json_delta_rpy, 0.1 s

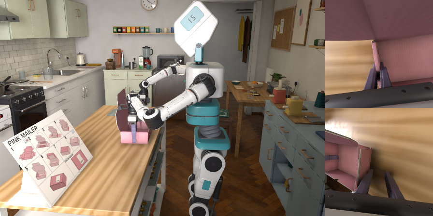R 443 -202 48, 0 49 -87, 0 -87 -49, 40. L 442 115 25, 0 0 -100, 1 -100 0, 9. Base. Camera 163 1542 640, 8 -96 -28, -100 -8 0

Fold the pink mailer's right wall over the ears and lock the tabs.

{"right": {"position": {"x": 0.3, "y": -0.9, "z": 0.1}, "rotation": {"roll": 4.1, "pitch": -0.2, "yaw": 0.0}}, "left": {"grip": 0.03}}
